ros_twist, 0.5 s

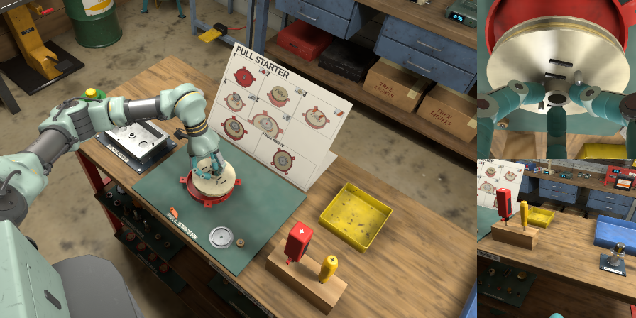R 314 -409 312, 79 60 -12, 52 -76 -38, 142, tips 0 -82 147, 71 41 147, -71 41 147. L 508 355 89, 15 -31 -94, 55 82 -18, 18, tips 0 21 146, 18 -10 147, -9 -5 143. Base. Camera 251 -227 950, 31 54 -78, 88 -47 3

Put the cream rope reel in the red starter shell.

right_twist: {linear: {x: 0.001, y: 0.000, z: 0.000}, angular: {x: 0.00, y: 0.00, z: 0.00}}
right_gripper: {position: 0.142}
right_thumb: {thumb_x: 0.000, thumb_y: 0.000, thumb_z: 0.000}
right_index: {index_x: 0.000, index_y: 0.000, index_z: 0.000}
right_middle: {middle_x: 0.000, middle_y: 0.000, middle_z: 0.000}
left_twist: {linear: {x: -0.006, y: 0.011, z: -0.048}, angular: {x: 0.00, y: 0.00, z: 0.00}}
left_gripper: {position: 0.003}
left_thumb: {thumb_x: 0.000, thumb_y: 0.000, thumb_z: 0.000}
left_index: {index_x: 0.000, index_y: 0.000, index_z: 0.000}
left_middle: {middle_x: 0.000, middle_y: 0.000, middle_z: 0.000}
cmd_vel: {linear: {x: 0.000, y: 0.000}, angular: {z: 0.000}}
